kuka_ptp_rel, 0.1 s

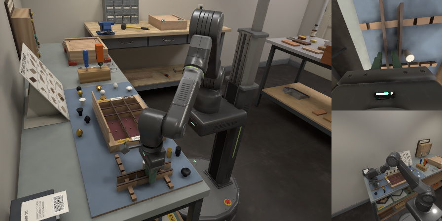R joints -43 53 69 0 58 44, 538 362 37, 0 0 -100, -2 -100 0, 26. Torso joints 476. Base. Camera 781 896 660, -40 -75 -52, -90 44 6

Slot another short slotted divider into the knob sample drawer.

GRIP(0.2)
